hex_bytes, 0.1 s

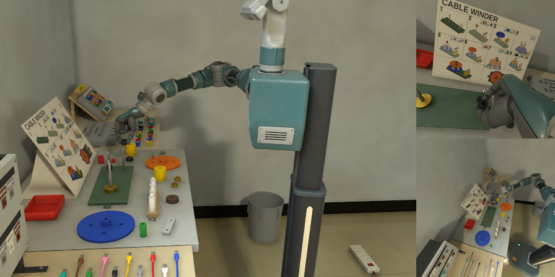R -313 496 1398, -6 94 -32, -98 0 19, 8, tips 15 30 124, 16 60 126, 6 45 63, -10 42 56, -22 42 51. Base. Camera 1456, 1 32 95, 100 -3 0

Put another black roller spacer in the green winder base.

7D881D8287FF7FA80CFFF800800800800800800800800800800800800800800800800800800
